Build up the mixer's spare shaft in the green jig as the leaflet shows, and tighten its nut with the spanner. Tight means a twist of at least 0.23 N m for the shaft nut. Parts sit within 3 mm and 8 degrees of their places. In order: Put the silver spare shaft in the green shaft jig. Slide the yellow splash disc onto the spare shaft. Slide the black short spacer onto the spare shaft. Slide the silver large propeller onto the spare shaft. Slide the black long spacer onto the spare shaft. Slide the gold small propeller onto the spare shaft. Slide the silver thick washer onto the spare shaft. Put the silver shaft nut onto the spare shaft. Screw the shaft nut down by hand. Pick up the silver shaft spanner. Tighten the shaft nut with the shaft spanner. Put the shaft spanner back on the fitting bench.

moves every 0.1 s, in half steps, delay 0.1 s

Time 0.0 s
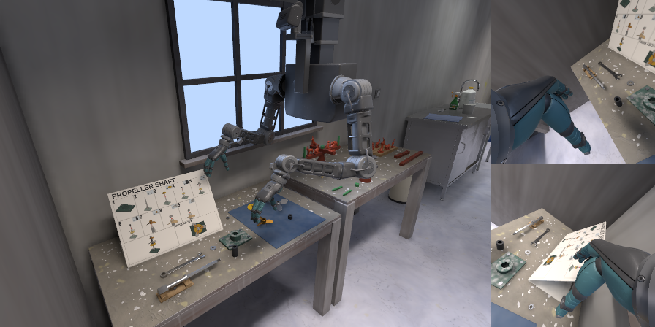C522 R461644565499600501420500440096t515488623i521606624m504606625r487607622e529623651 L516655480499600501580500560096t515512623i521394624m504394625r487393622e624621513

hold
Lt507496501i500497499m500499500
Lt537474501i501491496m500491499r500496499
Lt558443487i503475486m500478495r499487495
Lt551418467i505469479m500461483r497472485
Lt512411453i505470475m500464479r495469480
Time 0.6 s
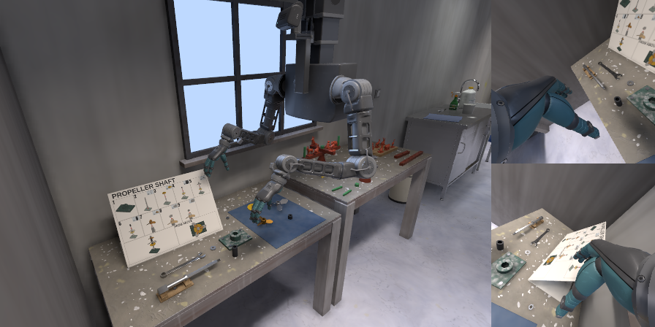C522 R461644565499600501420500440096t515488623i521606624m504606625r487607622e529623651 L516655480499600501580500560083t563477620i523379617m504378623r487385619e624621513

Lt487436463i503485485
Li501495495m501491491r498491492
Lt487489494i500500499m501498498
Lt496498499i499519511m500511508r501505504
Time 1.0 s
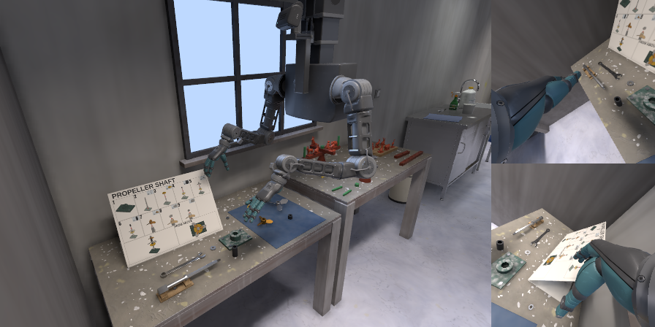C522 R461644565499600501420500440096t515488623i521606624m504606625r487607622e529623651 L516655480499600501580500560031t562400576i526360601m504348603r483358601e624621513

Lt501502502i497543512m500536517r502523513
Lt505505503i497552503m500556511r503547512
Lt505505503i498540494m500552499r503551503
Lm500531494r502538494
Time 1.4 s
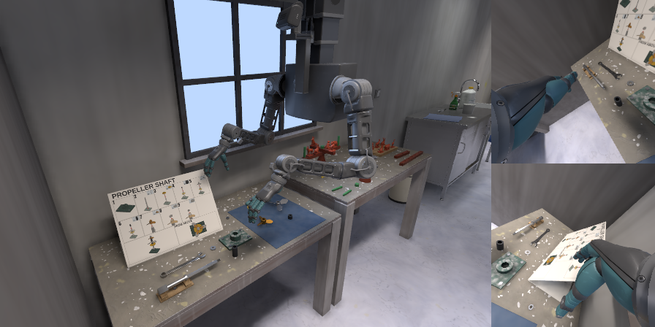C522 R461644565499600501420500440096t515488623i521606624m504606625r487607622e529623651 L516655480499600501580500560000t562402578i523408611m505394619r485393615e624621513

Li500506497
Li500502498m500505497r500506497
Lr500503497
R501484490498498500500 Lr500502498
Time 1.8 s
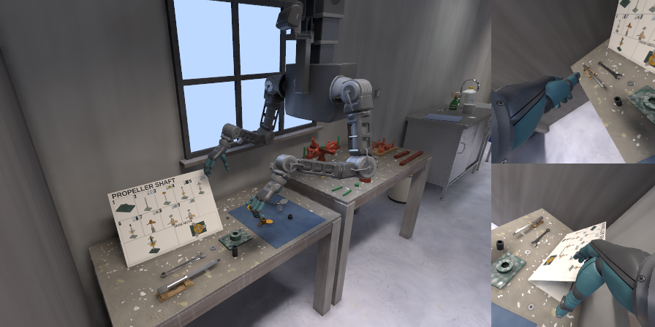C522 R461644565499600501420500440096t515488623i521606624m504606625r487607622e529623651 L516655480499600501580500560000t564404579i523420605m504416611r487420607e624621513

R502460474494498502500
R503436456490496503500
R504424448488494505500
R504416444486492505500
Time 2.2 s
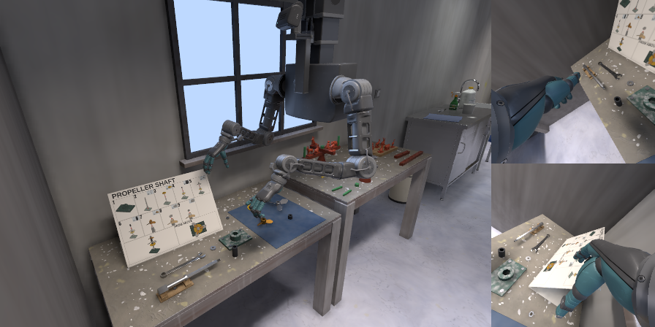C522 R461634558498600495422495438096t515488623i521606624m504606625r487607622e525623645 L516655480499600501580500560000t564404579i523420604m504416611r487422606e624621513

R504414442486492503500e453490462
R506414442486494503500e442484466
R504414444486494503500e451484456
R504416444486492503500e447478458
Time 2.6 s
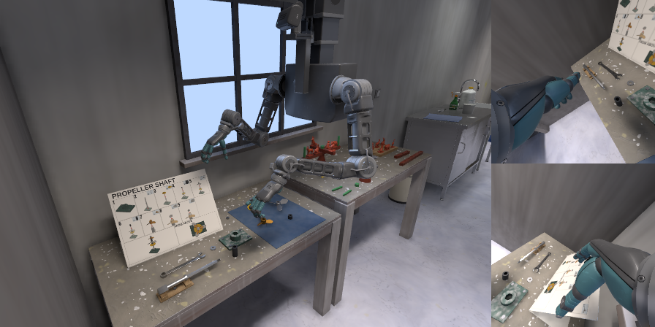C522 R462616545495599485425486435096t515488623i521606624m504606625r487607622e515620636 L516655480499600500580500560000t564404579i523420604m504416611r487422606e624621513

R504416442486492503500e443472462
R502416444486492503500e453472452 L496504504500494500500
R504416442486492503500e451468454 L493510510502482498500
R506418442486492503500e447462458 L491514517502472496500
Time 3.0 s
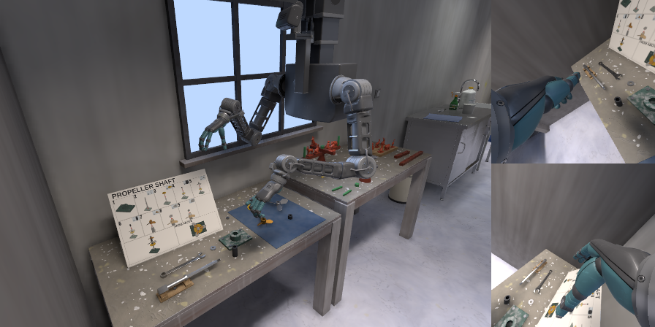C522 R463597532494596474430478433096t515488623i521606624m504606625r487607622e504614626 L515655480500600501578500563000t564404579i523420604m504416611r487422606e622622515

R504416444486492503500e453460456 L484516521502466496500e466510532
R504416444486490503500e451454458 L484518521504464496500e469502510
R504416442486490503500e451450460 L487518519504464496500e473496490
R502416444486492503500e450444464 L486518521502464498500e471494482
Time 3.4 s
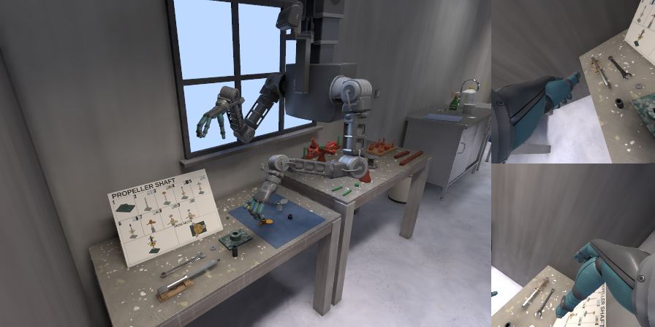C522 R464579520494593464435469431096t515488623i521606624m504606625r487607622e493604617 L512659485502600504560496580000t564404579i523420604m504416611r487422606e615623518

R504416444486492503500e457444463 L486518523504464498500e469494482
R504416444486490503500e458440467 L484518521504462498500e465492481
R506414444486490503500e464438467 L484518521504462498500e461490483
R505410454486492503500e462434475 L484518523504464498500e461488485
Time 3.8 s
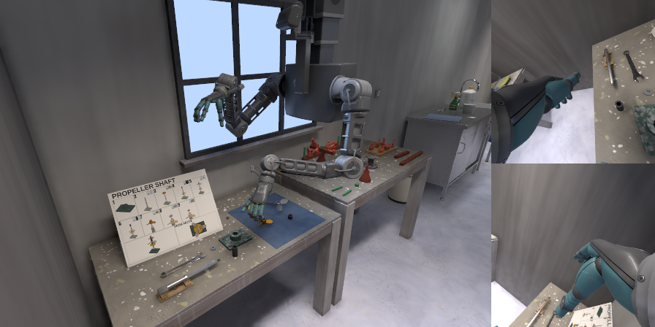C522 R465560507495589454440461430096t515488623i521606624m504606625r487607622e483590609 L509663489502600507535493593000t564404579i523420604m504416611r487422606e608621514

R509408465486492505500e472440474 L486518521506464498500e460490493
R508404476485494507500e471438482 L486518521506464498500e459496511
R511400489487496509500e471434488 L486520521506464498500
R510400503489498511500e477440488 L486520523504462500500
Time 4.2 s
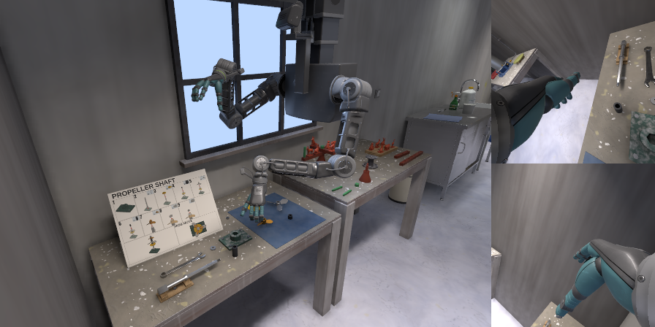C522 R467537500493583445446450432096t515488623i521606624m504606625r487607622e477576605 L506667495500599512505488599000t564404579i523420604m504416611r487422606e599620516

R513400509489500513500 L486520523504462500500
R515400511489500513500 L488518521506464500500
R513398513489500513500 L486518521506464500500e462492523
R513400513489500513500e484434497 L486518521504464500500e463486507
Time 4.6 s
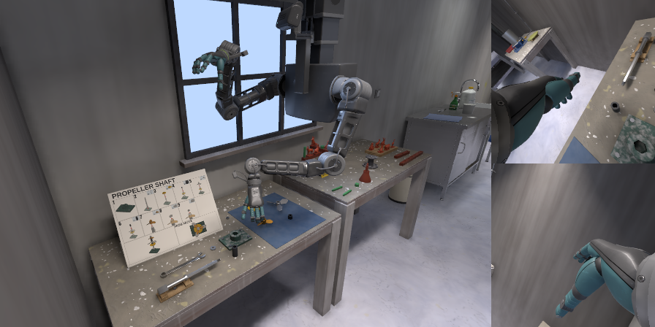C522 R469517501486578439451441436096t515488623i521606624m504606625r487607622e474565601 L503671499497599515481485597000t564404579i523420604m504416611r487422606e591619523

R513400515489502513500e479426507 L486518523504464500500e464484495
R513400515489502513500e488432501 L486518523504464502500e465482489
R513400513487500511500 L486520521504464502500e467482490
R513400513487500511500 L489516519504468502500e469484492
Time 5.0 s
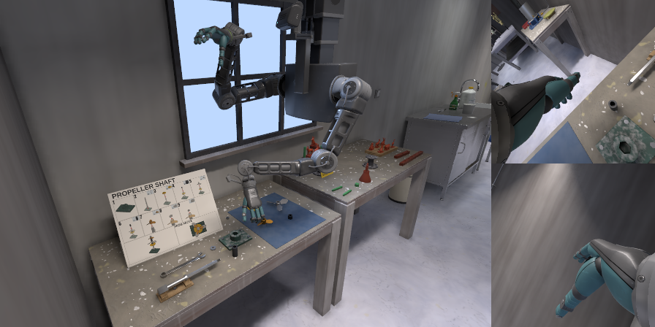C522 R472495504478571433457431441096t515488623i521606624m504606625r487607622e472550600 L500675504491598516455482587000t564404579i523420604m504416611r487422606e583615522

R513400513489502513500e498430502 L491512517504472502500e476486494
R515400513489502513500e497422512 L495508510504482500500e484490495
R513400515489500511500e504430504 L498504504
R511412513489500509500e508446499 L498500500500500500500
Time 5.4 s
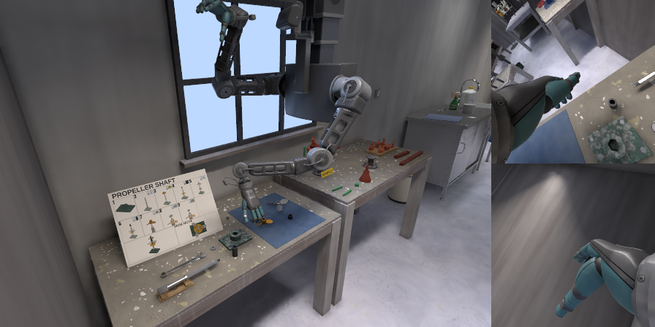C522 R474473507472563427463423448096t515488623i521606624m504606625r487607622e472534601 L498677507488598517441479578000t564404579i523420604m504416611r487422606e580613521

R511428509491502509500e510458495 L500500500
R508454507494502506500
R502480502
hold
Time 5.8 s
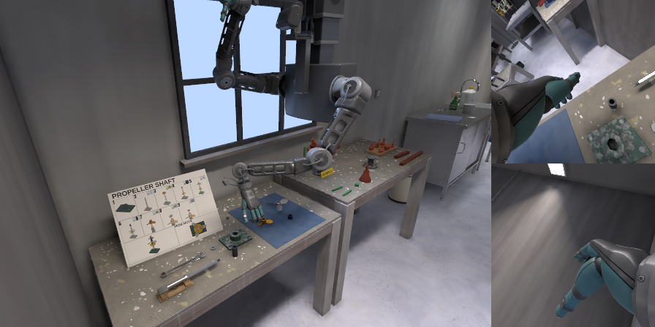C522 R476459509468557424466419452096t515488623i521606624m504606625r487607622e474528600 L498677507488598517441479578000t564404579i523420604m504416611r487422606e580613521

R500500500
hold
B503500500
B512500500
B525500500
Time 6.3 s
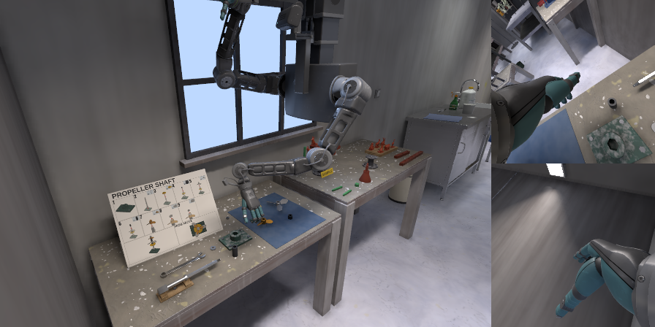C522 R476459508468557424466419453096t515488623i521606624m504606625r487607622e472528599 L498678506488598517441479578000t564404579i523420604m504416611r487422606e578613520

B538500500
B548500500
B555500500
B561500500
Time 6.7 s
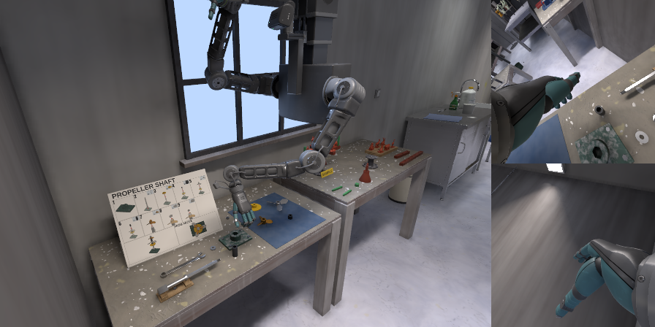C522 R462459498468557424466419453096t515488623i521606624m504606625r487607622e457528587 L484678496488598517441479578000t564404579i523420604m504416611r487422606e563613508

B564500500
B564500500
B562501500
B558501500
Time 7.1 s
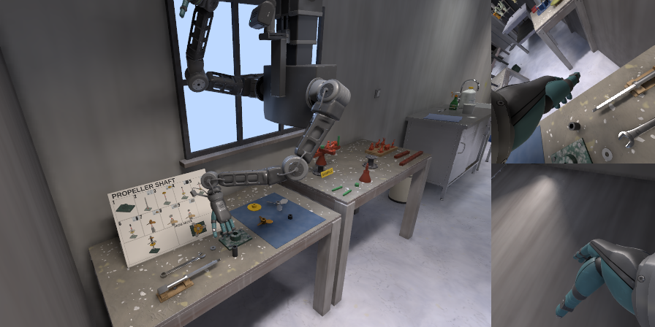C522 R440459481468557424466419453096t515488623i521606624m504606625r487607622e435528570 L462677479487598517441479578000t564404579i523420604m504416611r487422606e541613491

B551500500
B542499500
B531500500
B518501500
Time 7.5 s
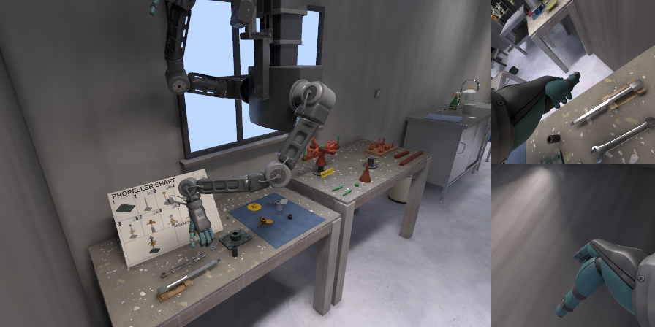C522 R423459468468557424467419453096t515488623i521606624m504606625r487607622e420528559 L445677466488598517441479578000t564404579i523420604m504416611r487422606e526613480

hold
hold
hold
hold
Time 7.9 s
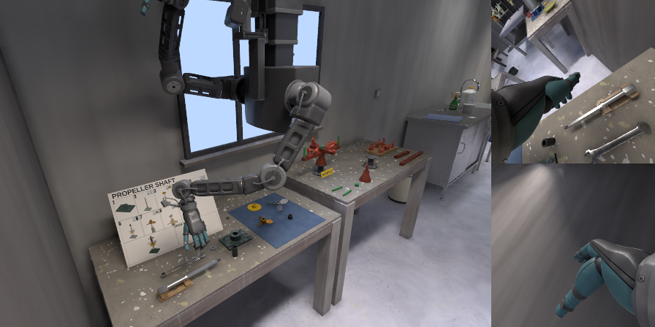C522 R421459467468557424466419453096t515488623i521606624m504606625r487607622e419528558 L443678465488598517441479578000t564404579i523420604m504416611r487422606e525613479

hold
hold
R500502500 L500502500
R500510500e500510500 L500510500e500510500
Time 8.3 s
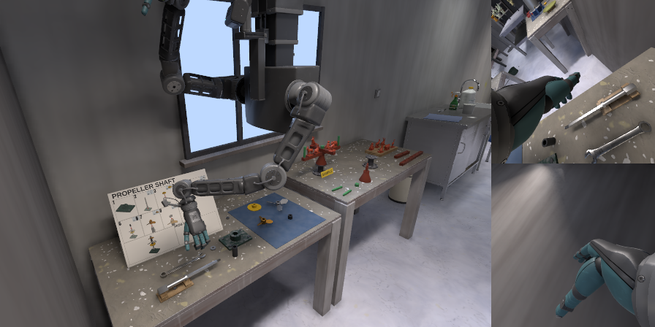C522 R421460467468557424466419453096t515488623i521606624m504606625r487607622e419528558 L443678464488598517441479578000t564404579i523420604m504416611r487422606e525613479

R500524500e500524500 L500524500e500524500
R500538500e500538500 L500538500e500536500
R500550500e498548502 L500550500e498542502
R500552500e498550502 L500552500e500544502
